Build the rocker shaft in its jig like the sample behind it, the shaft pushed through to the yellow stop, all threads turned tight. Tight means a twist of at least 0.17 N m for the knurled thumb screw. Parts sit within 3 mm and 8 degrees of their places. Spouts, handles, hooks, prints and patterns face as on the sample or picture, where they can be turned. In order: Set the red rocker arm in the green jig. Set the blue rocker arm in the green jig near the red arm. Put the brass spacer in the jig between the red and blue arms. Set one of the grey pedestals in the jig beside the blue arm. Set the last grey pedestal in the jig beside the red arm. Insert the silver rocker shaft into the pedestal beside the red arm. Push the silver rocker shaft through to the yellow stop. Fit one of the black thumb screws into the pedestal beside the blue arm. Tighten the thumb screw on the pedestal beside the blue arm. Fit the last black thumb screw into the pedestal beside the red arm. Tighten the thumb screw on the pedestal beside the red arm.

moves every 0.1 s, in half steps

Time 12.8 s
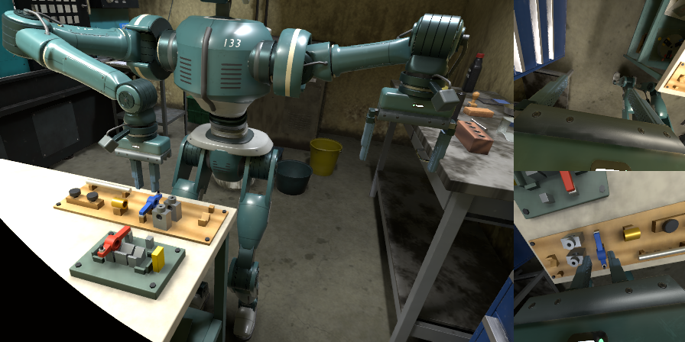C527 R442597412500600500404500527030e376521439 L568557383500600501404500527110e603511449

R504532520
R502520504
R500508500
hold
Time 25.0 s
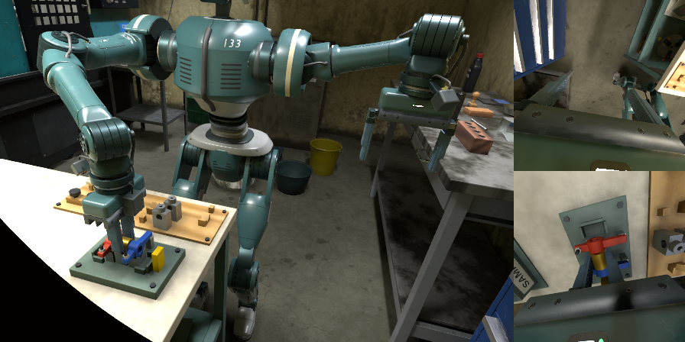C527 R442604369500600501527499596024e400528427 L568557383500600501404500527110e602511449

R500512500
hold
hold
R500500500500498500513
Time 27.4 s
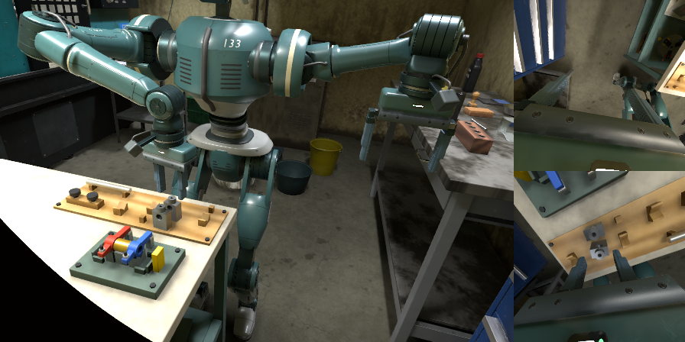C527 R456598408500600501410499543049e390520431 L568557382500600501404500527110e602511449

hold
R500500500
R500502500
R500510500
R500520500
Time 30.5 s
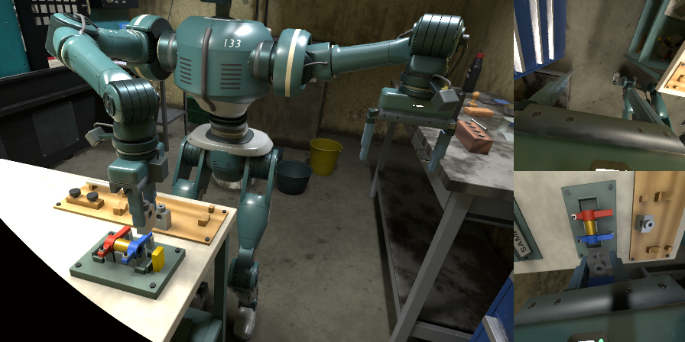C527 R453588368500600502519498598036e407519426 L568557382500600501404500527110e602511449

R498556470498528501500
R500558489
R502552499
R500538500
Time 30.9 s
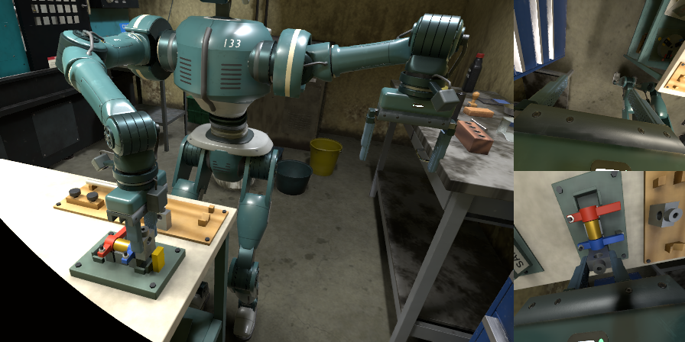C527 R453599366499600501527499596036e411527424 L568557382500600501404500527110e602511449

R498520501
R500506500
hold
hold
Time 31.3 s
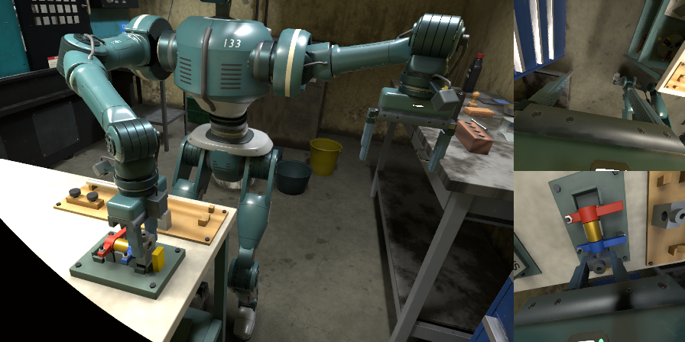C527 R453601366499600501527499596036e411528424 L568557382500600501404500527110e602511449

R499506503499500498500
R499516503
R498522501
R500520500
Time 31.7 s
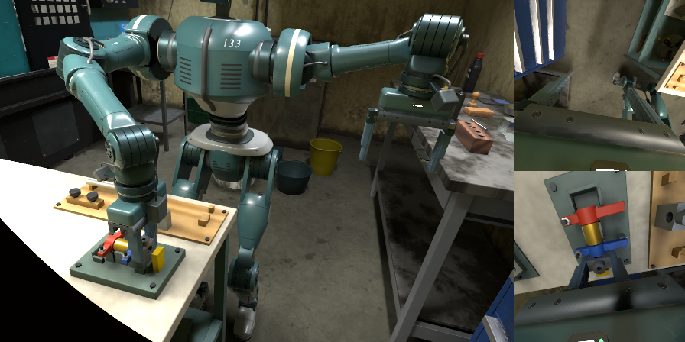C527 R453605366500600501527499596036e410530424 L568557382500600501404500527110e602511449

R498512501499500498500
hold
hold
hold
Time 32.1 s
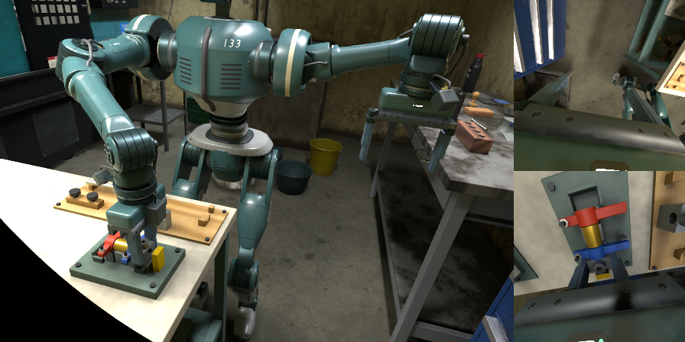C527 R452606366501600500527500596036e410531424 L568557382500600501404500527110e602511449

R502500499501500502512
hold
R501500502500500500500
hold
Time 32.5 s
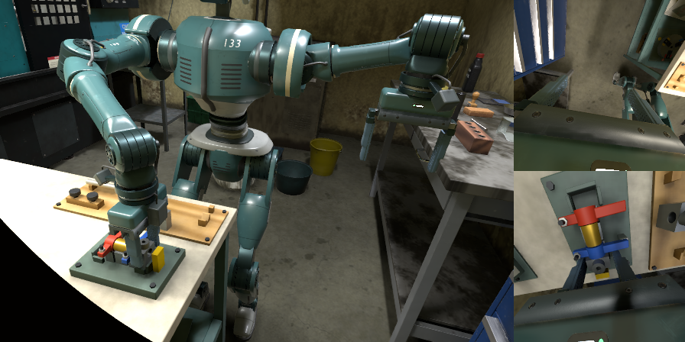C527 R453606366501600500527499596048e410531424 L568557383500600501404500527110e602511449

R498498501
R500480500
R500458500
R500430504500494500500
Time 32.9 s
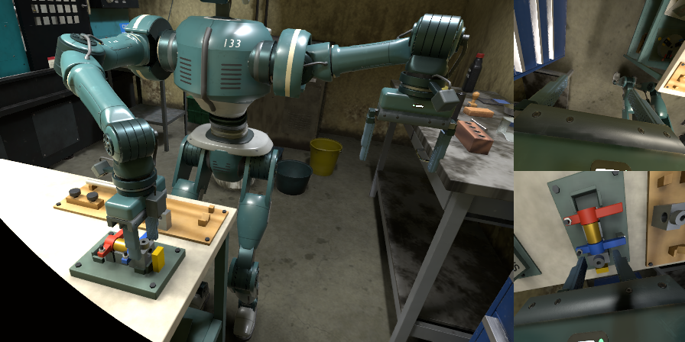C527 R452600366501600500526500596048e409528425 L568557382500600501404500527110e602511449

R501418513500482500500
R499442538500452500500
R498480560501422502500e453466516
R496504571501406502500
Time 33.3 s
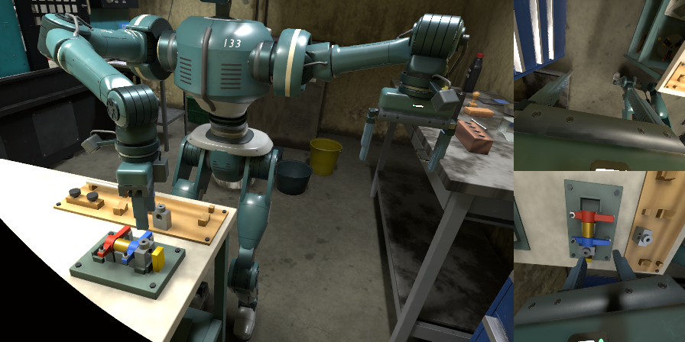C527 R452590375500600500485500599048e402520427 L568557383500600501404500527110e602511449

R498512575501404502500
R499514574500404500500
R498514575502404499500
R499514572503408501500
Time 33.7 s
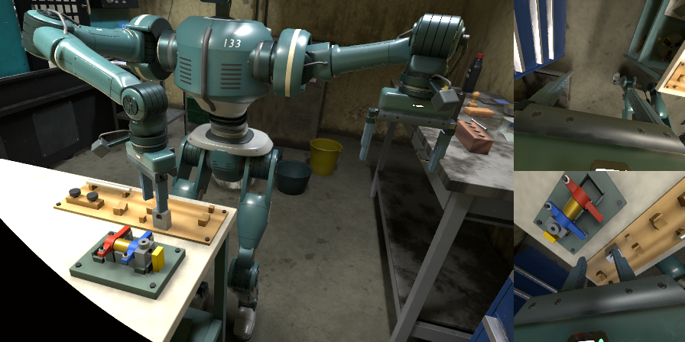C527 R452593391500600500424500566048e393519430 L568557383500600501404500527110e602511449

R497516564501418502500
R499524544500444500500
R499530522502470499500
R499520507502488499500
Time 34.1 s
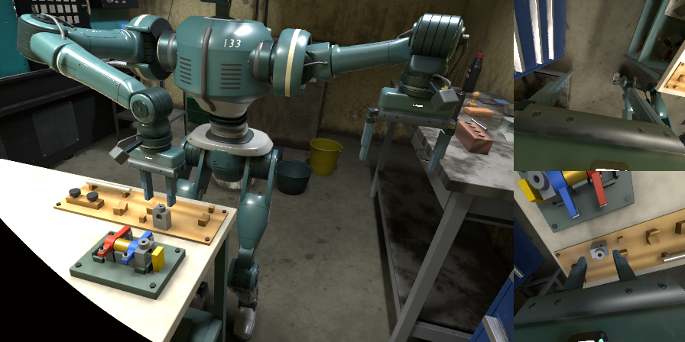C527 R452598399500600501406500535048e388521431 L568557383500600501404500527110e602511449

R501508502
hold
hold
R500510500
R500520500
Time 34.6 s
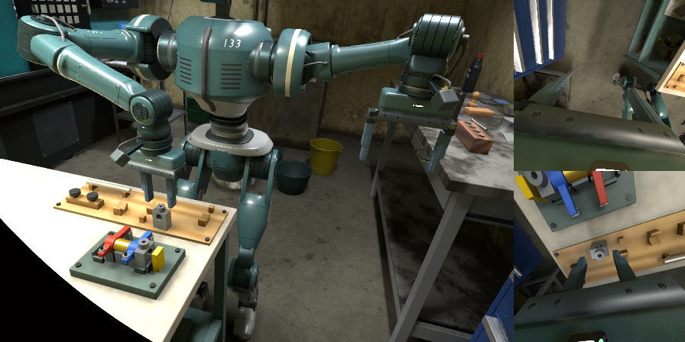C527 R452599399500600501406500534048e388522431 L568557383500600501404500527110e602511449

R500526500
R500526500
R500526500
R500526500
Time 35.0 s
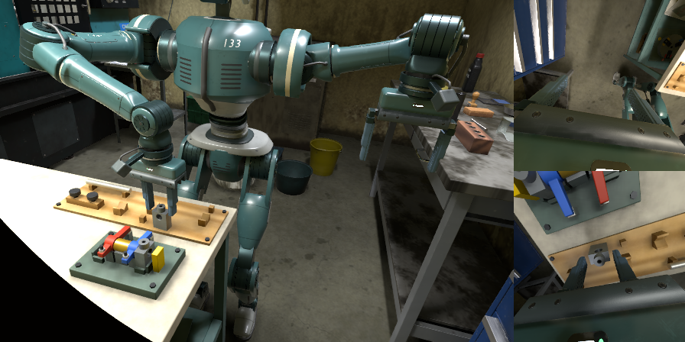C527 R452605399500600501406500534048e389525431 L568557383500600501404500527110e602511449

R500524500
R500522500501500502482e506502498
hold
R500504500
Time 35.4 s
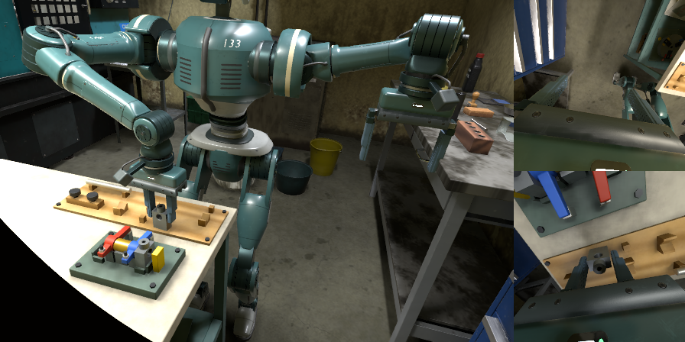C527 R452609399499600501406499534037e390526430 L568557383500600501404500527110e602512449

hold
R500498500
R500480500
R499456498500502500493
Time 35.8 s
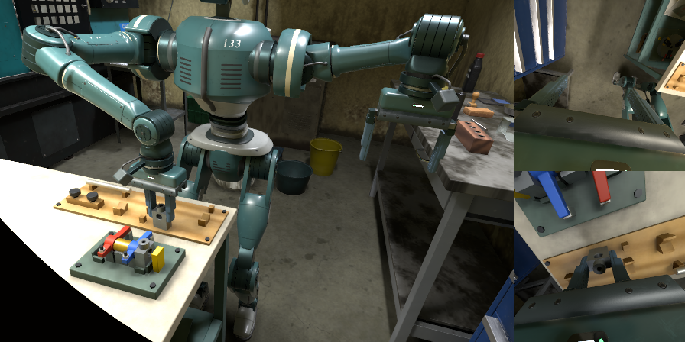C527 R452608399499600501406499534036e390526430 L568557382500600501404500527110e602512449

R492428491500514500504
R482414479500532500500
R470432461500560500500
R458460444498586501500
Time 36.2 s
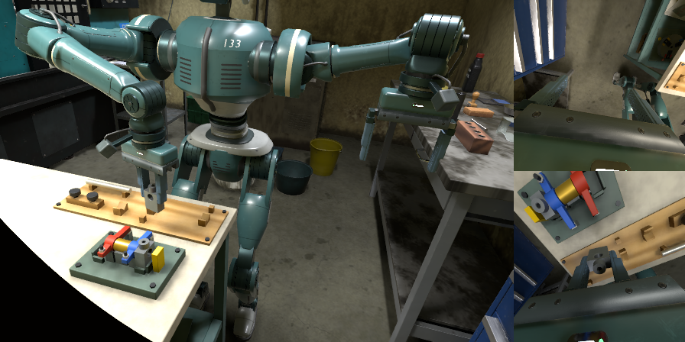C527 R448593395500600501417499556036e387518432 L568557383500600501404500527110e602511449

R452478436498598501500
R451480436500598500500e501488502
R451478438500598500500
R453480437498598501500
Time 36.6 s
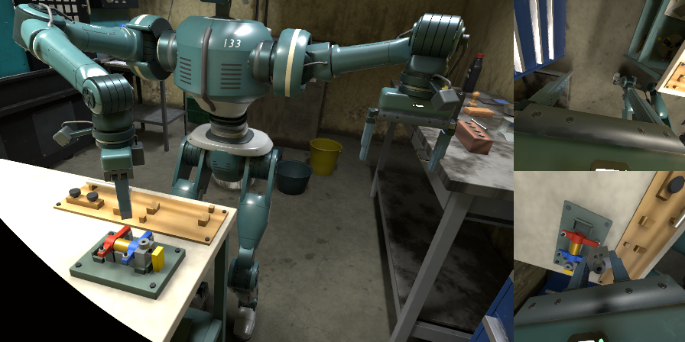C527 R438588382500600501475499597036e387516433 L568557382500600501404500527110e602511449

R458500444498588501500
R465522454500572500500
R478544475500542500500
R493556490498516501500
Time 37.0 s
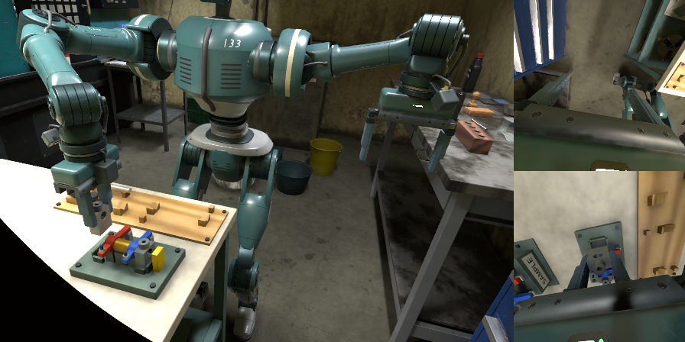C527 R430592372500600501526499597036e389520431 L568557382500600501404500527110e603511449

R502554499
R501544502
R498524501
hold
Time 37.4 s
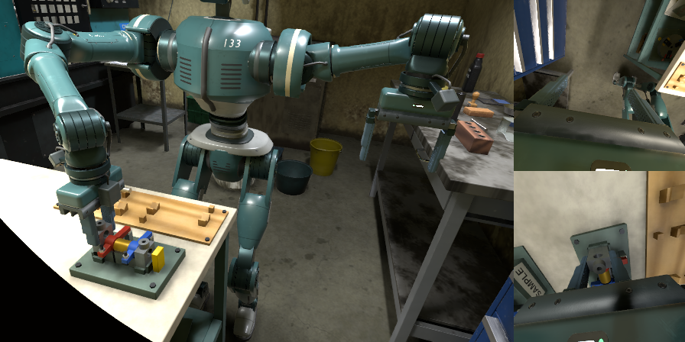C527 R430602372500600501527499596036e390525430 L568557382500600501404500527110e603511449

hold
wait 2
R502506499
R502516499
R502522499
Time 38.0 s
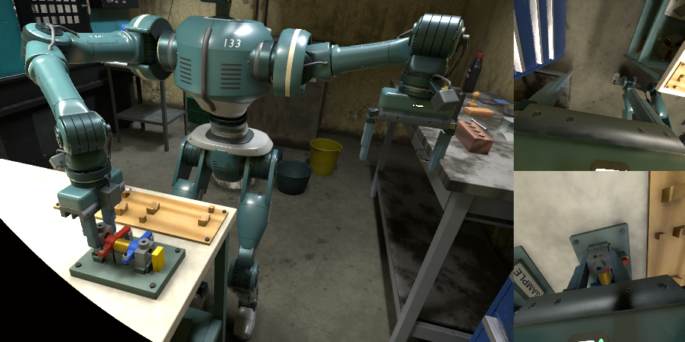C527 R431603372500600501527499596036e390526430 L568557383500600501404500527110e602511449

R502518499
R502512499
hold
hold
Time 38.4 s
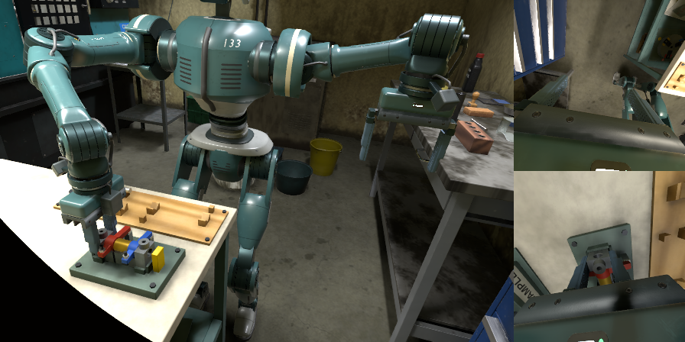C527 R431606372500600501527499596036e391527430 L568557383500600501404500527110e602511449

R500500500499500498512
hold
hold
hold
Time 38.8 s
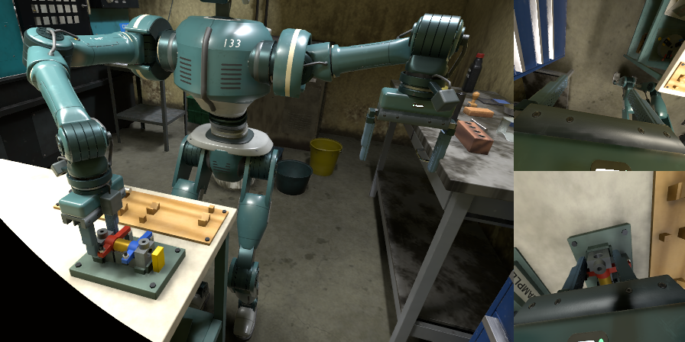C527 R431606372500600501527499596048e391527430 L568557383500600501404500527110e603511449

R501498502
R500480500
R500458500
R498430505e492454508
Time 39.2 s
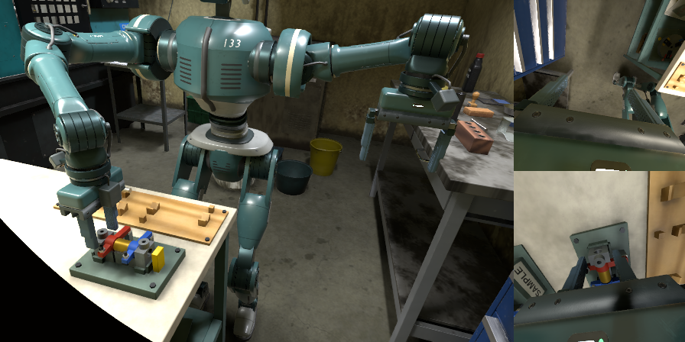C527 R431600372500600501527499596048e390525430 L568557382500600501404500527110e602511449

R492420517500500500478
R476444545
R462484578
R454510594
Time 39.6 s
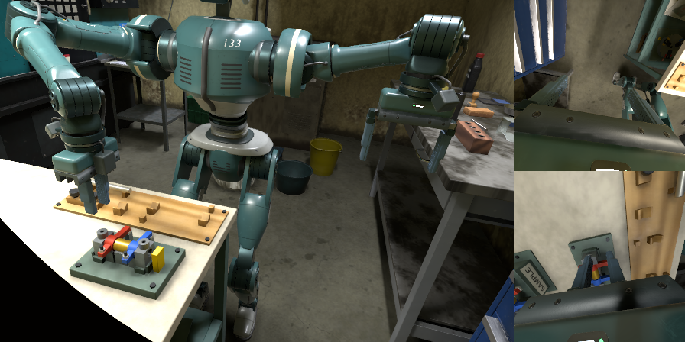C527 R425591384500600500527500596026e381516437 L568557383500600501404500527110e603511449

R453518597503500501500
R453522597
R453522597
R453522597
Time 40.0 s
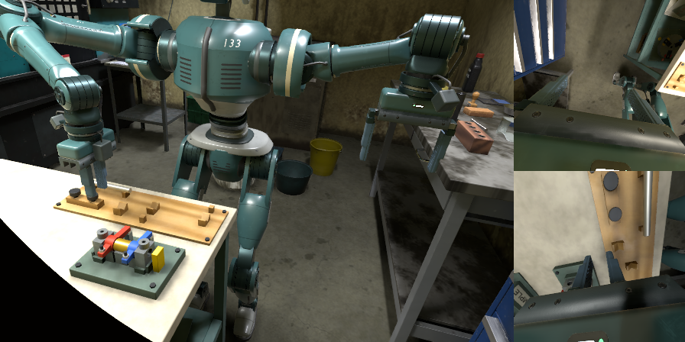C527 R416595404500600500527500596026e365515449 L568557383500600501404500527110e603511449

R453522597e443500570
R452522595e449504572
R454520594e449508579
R456520591e453518582
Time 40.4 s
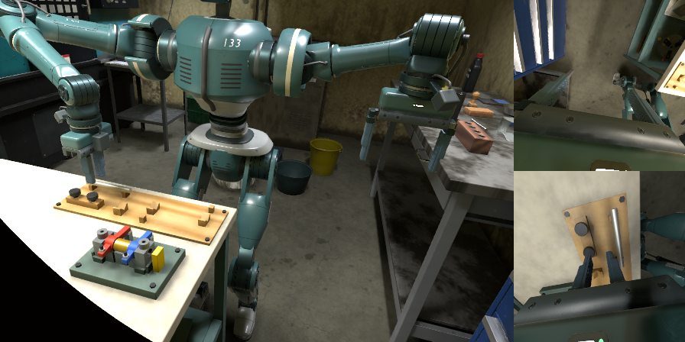C527 R406600425500600501527499596026e353516465 L568557383500600501404500527110e603511449

R461522582e457536582
R474528555e472538556
R486530528
R495520509
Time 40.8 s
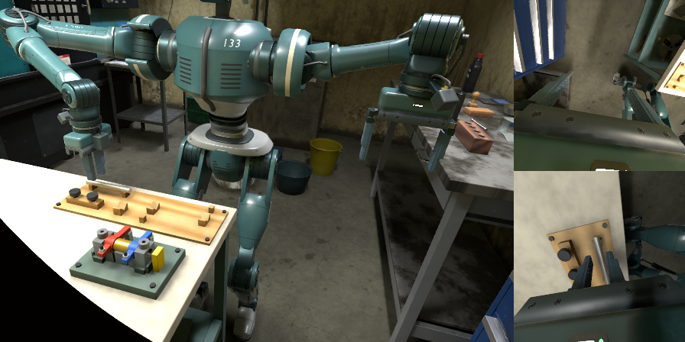C527 R401605435500600501527499596026e347522478 L568557383500600501404500527110e603511449

hold
hold
hold
R499512498
R499524498
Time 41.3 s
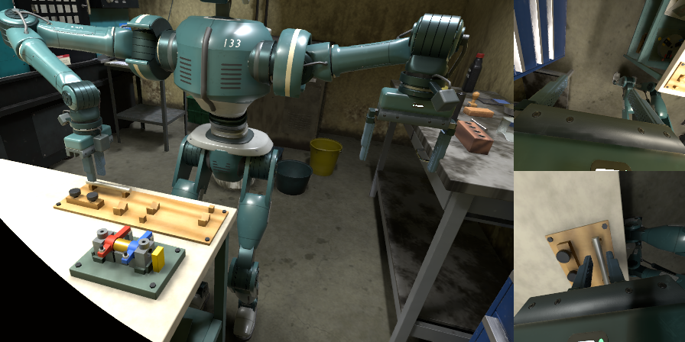C527 R401606435500600501527499596026e347523477 L568557383500600501404500527110e603511449

R500528500
R503524501
R502514499
R500506500e497512503
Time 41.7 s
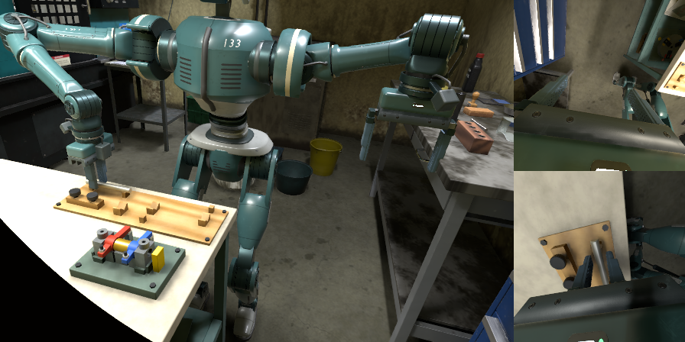C527 R401611435500600501527499596026e348525475 L568557383500600501404500527110e603511449

Re499508503
R500500500500500500474
hold
R500500500
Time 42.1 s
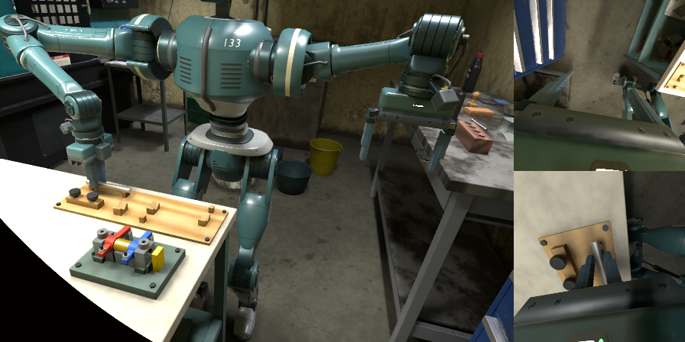C527 R401611435500600501527499596015e347526476 L568557383500600501404500527110e603511449

hold
R500496500
R500478500
R500458496
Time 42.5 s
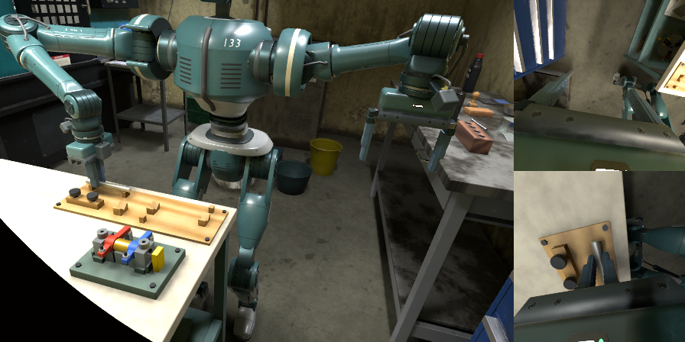C527 R401610435500600501527499596013e347525476 L568557382500600501404500527110e603511449

R500444474
R498442446
R497464417
R497490397e532488432
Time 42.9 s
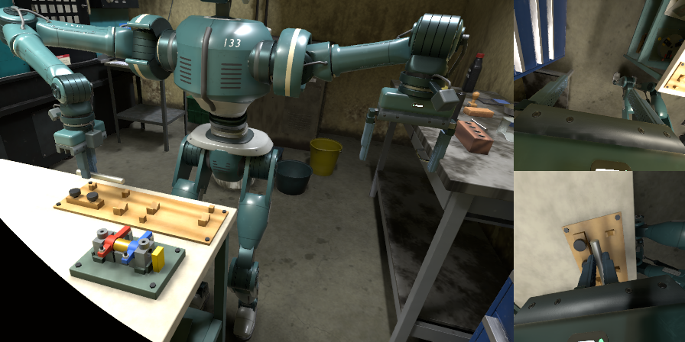C527 R401599424500600501526499596013e349521472 L568557383500600501404500527110e603511449

R496504386e537496425
R496506386e541502428
R497508388e544506431
R497508388
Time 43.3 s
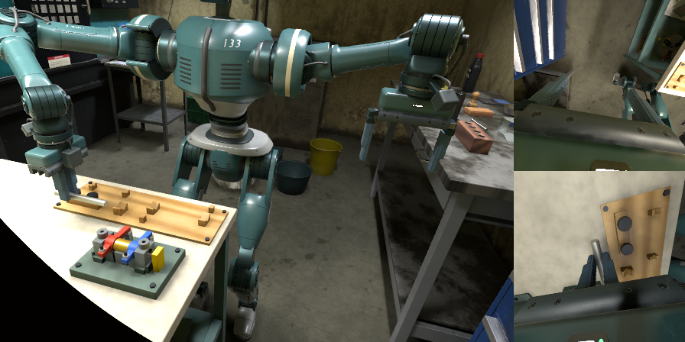C527 R400601401500600502527498596013e358521456 L568557383500600501404500527110e602511449

R501508391
R508510403
R520514435
R525516467
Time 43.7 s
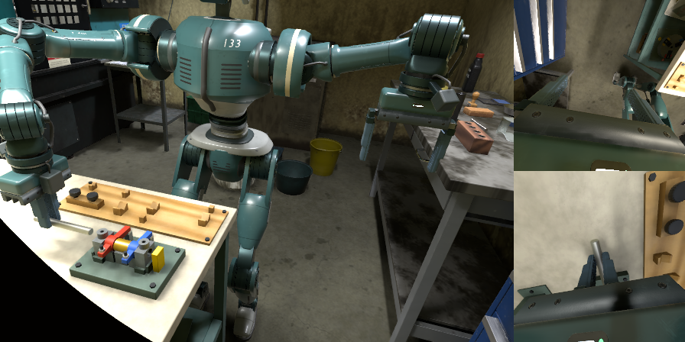C527 R401603381500600502527498596013e369525443 L568557382500600501404500527110e602511449

R517510488
hold
R500500500
hold
hold
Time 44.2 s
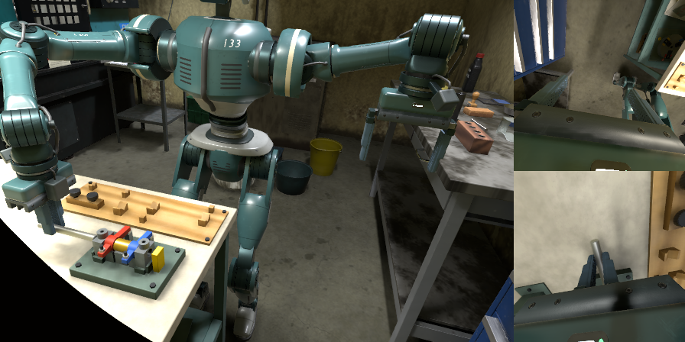C527 R404605379500600501527499596013e371526442 L568557383500600501404500527110e602511449

R504500500
R508500499
R510500498
R512498497
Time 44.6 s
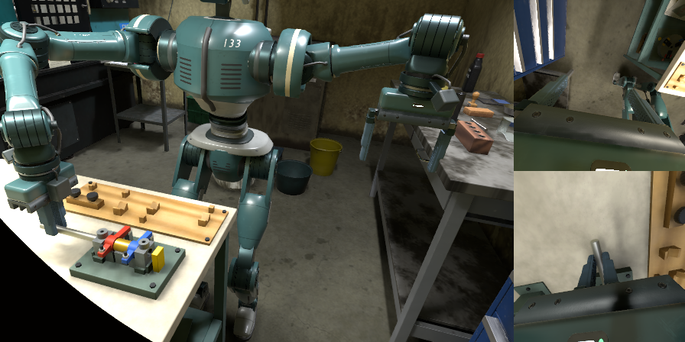C527 R405605379500600501527499596013e372526441 L568557382500600501404500527110e602511449

R514498498497500499500
R516500497
R522500495
R531500491
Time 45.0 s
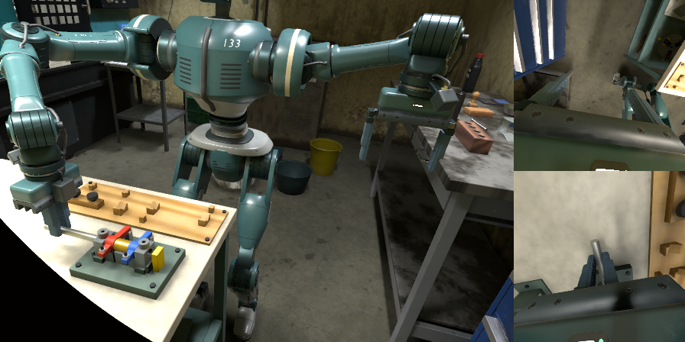C527 R407605379500600500527500596013e373526440 L568557383500600501404500527110e602511449

R539500490
R545500489
R547500488
R547500488
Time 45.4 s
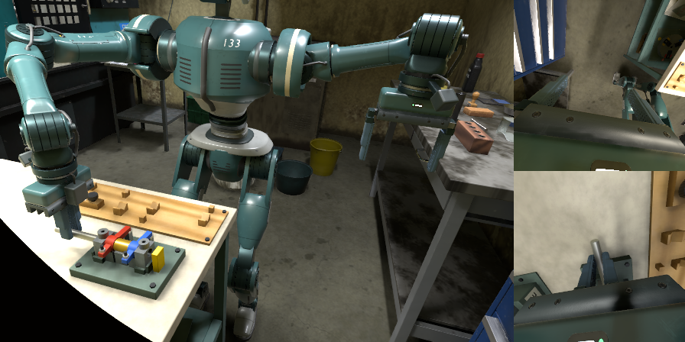C527 R414605377499600501527500596013e378527437 L568557383500600501404500527110e602511449

R545500489
R545500489
R545500489
R541500489
